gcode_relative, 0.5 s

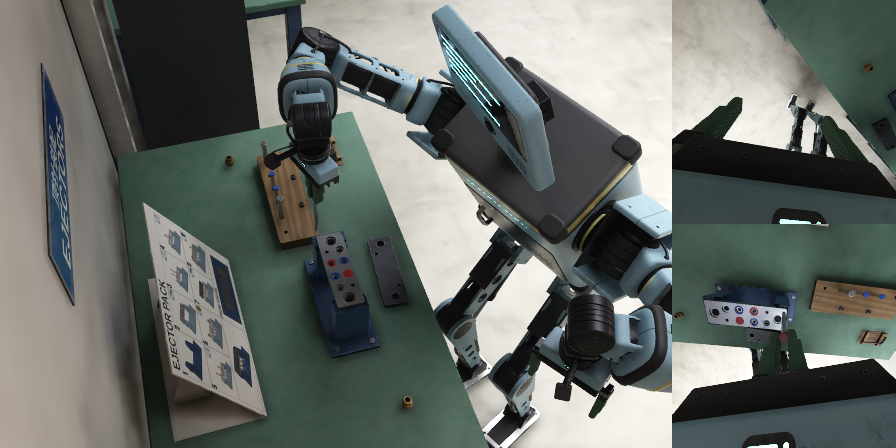R 454 -246 287, 0 -1 -100, -7 -100 1, 11. L 387 372 278, -1 0 -100, 17 -99 -1, 110. Base. Camera 1078 646 1510, -38 -51 -77, -79 62 -1

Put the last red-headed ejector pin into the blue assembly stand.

T1 G91 G1 X15.9 Y64.2 Z-23.9 A0.2 B0.0 C0.0 S0.3
